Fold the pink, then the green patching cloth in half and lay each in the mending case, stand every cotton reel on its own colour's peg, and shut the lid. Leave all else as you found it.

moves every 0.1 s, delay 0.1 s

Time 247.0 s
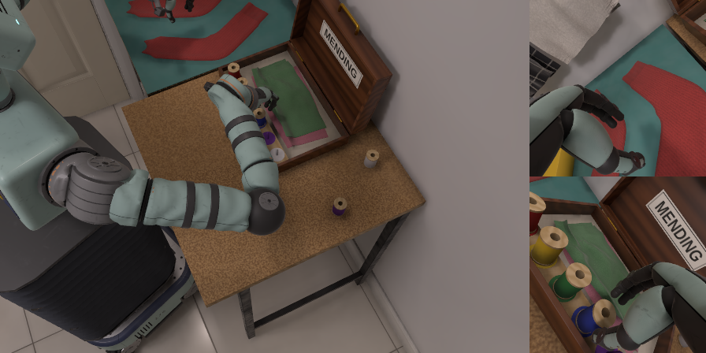C564 R499779426500600500577500564043t512512605i518566605m504567605e499733338 L445770501501600500429501430045t513489604i517432605m503432605e354734497

R530496462500505500500
R532501459500505500500
R532501459500505500500
R531501459499505500500
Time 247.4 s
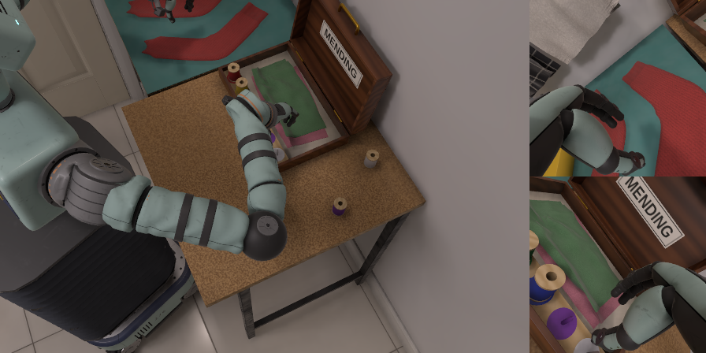C564 R511776411500600501581500558044t512511605i518567605m504568605e499725322 L445769500501600500429501430045t513489604i517432605m503432605e354734496

R531501459499505500500
R532501460500505500500
R532501460500505499500
R532501459500505499500
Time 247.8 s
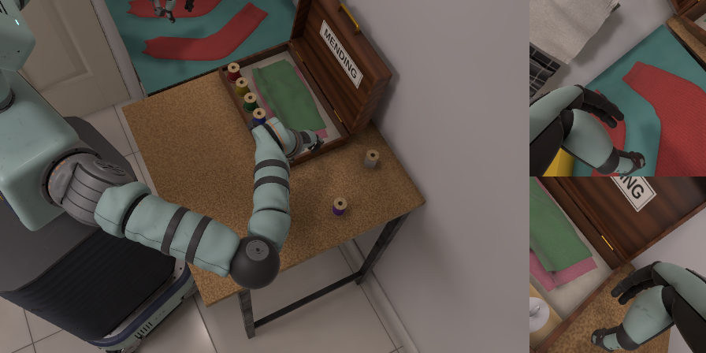C564 R526777393499600500585500552044t512511605i518567605m504568605e494716308 L445769500501600500429501430045t513489604i517432605m503432605e354734497

R531501459500505500500
R529501461500505500500
R527501465499504499500
R520500474499503499500
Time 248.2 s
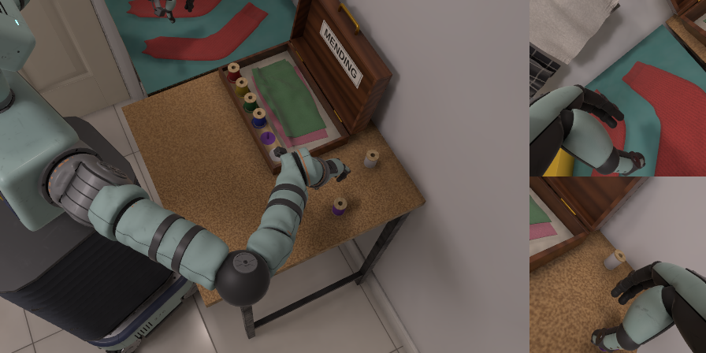C564 R540778375499600501589500546044t512511605i518567605m504568605e490708300 L445769500501600500429501430045t513489604i517432605m503432605e354734496

R513499482500503500500
R506499491
hold
hold
